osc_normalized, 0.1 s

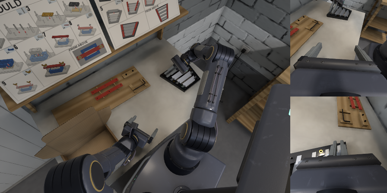R 373 -534 864, 38 72 -58, 92 -29 25, 11. L 279 -157 949, 4 -84 -54, -100 -6 1, 110. Base. Camera 138 99 1755, 25 -41 -88, -82 -58 4

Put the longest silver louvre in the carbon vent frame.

[-0.001, 0.000, -0.008, -0.008, 0.009, -0.001, 1.00, 0.000, 0.000, 0.000, 0.000, 0.000, 0.000, -1.00, 0.000, 0.000, 0.000]
